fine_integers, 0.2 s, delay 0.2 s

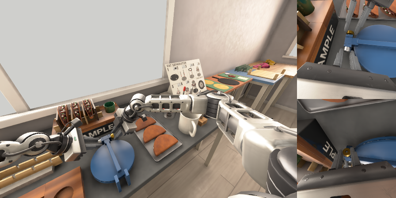R 504 -109 45, 29 48 -83, -94 -3 -35, 24. L 506 -24 38, 21 -69 -69, -97 -3 -26, 20. Base. Head -32 30. Camera 114 -47 445, 73 -46 -50, -54 -84 0
50411,-10917,4516,-19050,16913,1426,2381,50595,-2434,3757,17706,-19122,10000,2026,0,0,0,-5661,5248

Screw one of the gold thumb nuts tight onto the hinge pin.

50833,-11052,4176,-20009,20137,6525,1427,50871,-2510,3853,17463,-19486,10803,1436,10,-7,-3,-5647,5249
